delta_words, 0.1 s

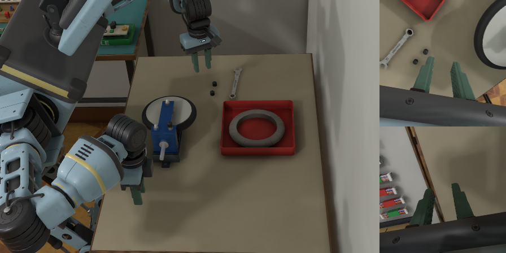R -225 1154 1064, 0 100 0, 10 0 99, 30. L -61 1160 1591, 0 100 -1, -93 0 -38, 28. Base. Camera 1322, -6 66 75, 100 9 0

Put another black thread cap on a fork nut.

R right 0 L right 16 down 29 away 36 tipaway 0 B500500500
